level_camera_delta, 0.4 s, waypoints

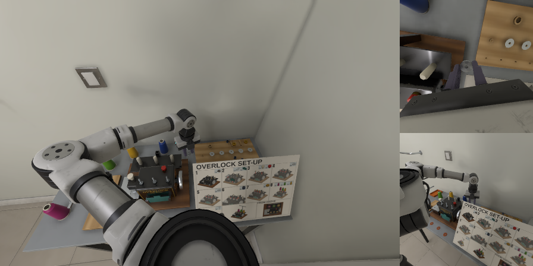R -58 583 422, -1 100 1, 89 0 46, 28. Base. Camera 716, 0 72 69, 100 0 0

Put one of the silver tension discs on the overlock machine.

R398439416499500499474
